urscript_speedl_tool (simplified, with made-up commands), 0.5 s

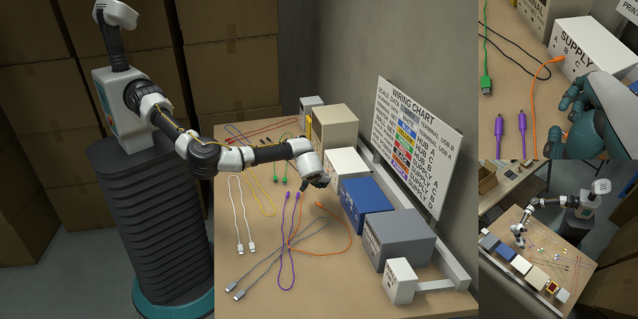R 173 742 951, -25 93 26, 73 0 68, 12, tips 17 28 107, 17 66 108, 6 44 74, -10 40 66, -21 39 60. Base. Camera 1658, -6 53 84, 99 10 0

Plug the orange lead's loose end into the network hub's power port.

speedl(in_tool([-0.005, -0.004, 0.000, -0.01, 0.01, 0.00]), a=5)
rq_move(224)
set_thumb([0.000, 0.000, 0.000])
set_index([0.000, 0.000, 0.000])
set_middle([0.000, 0.000, 0.000])
set_ring([0.000, 0.000, 0.000])
set_little([0.000, 0.000, 0.000])
set_base([-0.043, -0.090, 0.008])
